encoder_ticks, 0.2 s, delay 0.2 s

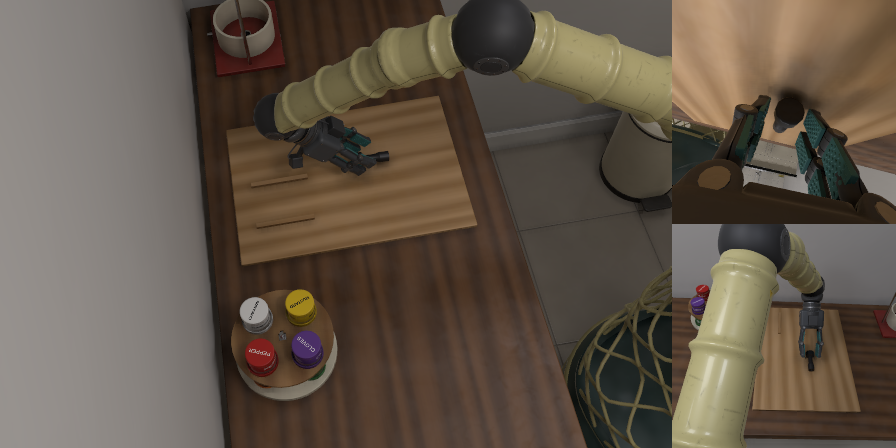R joints 124 20 -27 78 -3 -84 -20, 616 -620 46, -65 16 -74, -24 -97 0, 43. Torso joints 599. Base. Camera 974 215 1341, -16 -47 -87, -91 41 -5
3459,2274,1743,2937,2019,1091,1819,43,599,0,0,2048

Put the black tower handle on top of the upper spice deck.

3379,2280,1755,2842,2000,928,1806,43,599,0,0,2048
